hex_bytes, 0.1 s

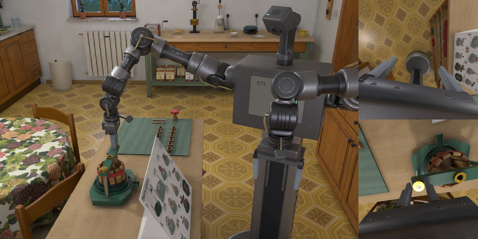R -308 754 1366, 0 100 0, -2 0 -100, 33. L 277 594 842, 1 100 0, -88 1 47, 110. Base. Camera 932, -1 42 91, 100 2 0

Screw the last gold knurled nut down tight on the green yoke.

800800800807805574B22800800800800800800000800800800
